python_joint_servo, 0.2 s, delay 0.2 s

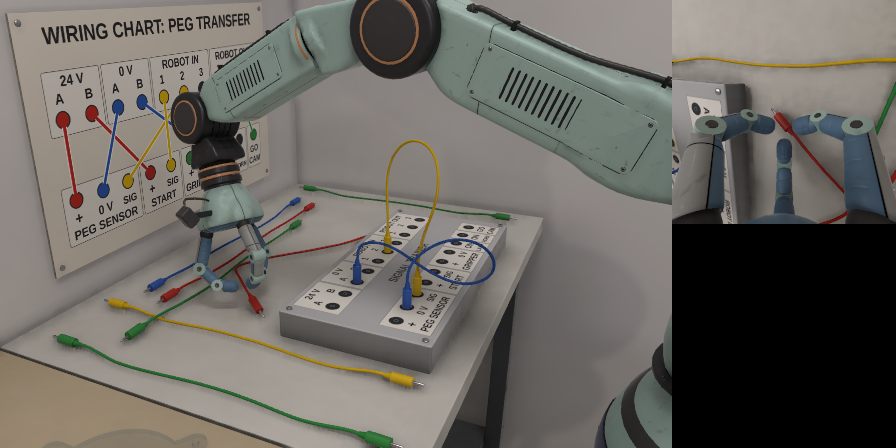R joints 13 52 58 11 84 18, 536 -86 35, -33 24 -91, 75 -51 -41, 22, tips 0 -19 133, 16 10 132, -16 10 133. Torso joints 255. Base. Camera 139 612 436, 33 -87 -36, -94 -35 -1
arm.servo_j([0.225, 0.913, 1.007, 0.192, 1.467, 0.314])
arm.gripper.move(0.022)
arm.move_thumb(0.000, -0.019, 0.133)
arm.move_index(0.016, 0.010, 0.132)
arm.move_middle(-0.016, 0.010, 0.133)
torso.move(0.255)
base.move(0.000, 0.000, 0.000)

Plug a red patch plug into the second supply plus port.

arm.servo_j([0.222, 0.915, 1.024, 0.194, 1.446, 0.316])
arm.gripper.move(0.023)
arm.move_index(0.016, 0.010, 0.133)
